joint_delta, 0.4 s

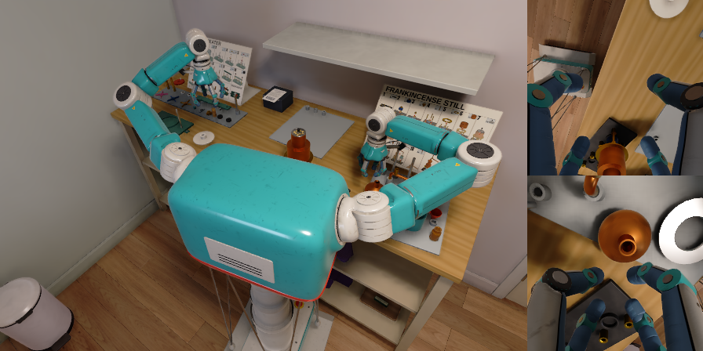R joints 80 63 -72 113 -86 87 89, 420 -229 981, -1 0 -100, -92 38 1, 33, tips 0 -23 123, 24 0 124, 0 23 124, -23 0 123. L joints 80 83 -43 103 -70 115 100, 394 382 1177, 0 0 -100, 57 82 0, 80, tips 0 47 123, 47 0 123, 0 -46 123, -47 0 123. Torso joints 451. Base. Camera -469 -287 1798, 63 35 -70, 41 -91 -8

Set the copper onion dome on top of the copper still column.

R458545494514474469461500t500500500i500500500m500499500r500500500 L500500500500500500500501t500500500i500500500m500500500r500500500 B500500500
